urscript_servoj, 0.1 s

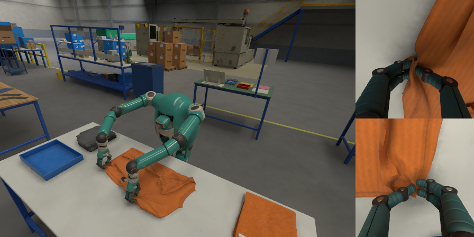R joints 80 41 -72 66 79 -76 35, 587 -178 16, 6 1 -100, 99 11 7, 0, tips 0 -7 139, 12 10 143, -12 11 143. L joints 88 34 -85 44 93 -71 36, 635 198 15, 6 0 -100, -99 -15 -6, 1, tips 0 8 140, 12 -10 143, -12 -10 142. Torso joints 471. Base. Camera 1054 790 909, -73 -52 -45, -60 80 5
servoj([1.3967, 0.7186, -1.2496, 1.1591, 1.3849, -1.3320, 0.6186]) # right
rq_move(255) # right
set_thumb([0.000, -0.007, 0.139]) # right
set_index([0.012, 0.010, 0.143]) # right
set_middle([-0.012, 0.011, 0.143]) # right
servoj([1.5330, 0.5966, -1.4777, 0.7711, 1.6290, -1.2379, 0.6361]) # left
rq_move(253) # left
set_thumb([0.000, 0.008, 0.140]) # left
set_index([0.012, -0.010, 0.143]) # left
set_middle([-0.012, -0.010, 0.142]) # left
set_torso([0.471])
set_base([0.000, 0.000, 0.0000])

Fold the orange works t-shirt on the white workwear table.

servoj([1.3913, 0.7262, -1.2514, 1.1809, 1.3704, -1.3180, 0.6353]) # right
set_thumb([0.000, 0.008, 0.133]) # right
set_index([0.012, -0.003, 0.137]) # right
set_middle([-0.012, -0.003, 0.137]) # right
servoj([1.5316, 0.6126, -1.4869, 0.8151, 1.6067, -1.2155, 0.6708]) # left
rq_move(255) # left
set_thumb([0.000, -0.008, 0.132]) # left
set_index([0.012, 0.004, 0.137]) # left
set_middle([-0.012, 0.003, 0.137]) # left
set_base([0.000, 0.000, 0.0001])
